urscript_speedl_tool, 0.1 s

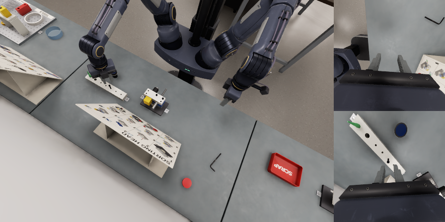R -248 689 451, 0 100 0, 91 0 41, 24. L 318 591 319, 0 100 0, -50 0 -86, 48. Base. Camera 1648, 8 92 39, 100 -9 0

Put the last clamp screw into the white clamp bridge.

speedl(in_tool([-0.001, -0.012, 0.042, 0.00, 0.00, -0.15]), a=5) # right
rq_move(199) # right
speedl(in_tool([0.000, 0.000, 0.000, 0.00, 0.00, 0.00]), a=5) # left
rq_move(145) # left
set_base([0.000, 0.000, 0.00])
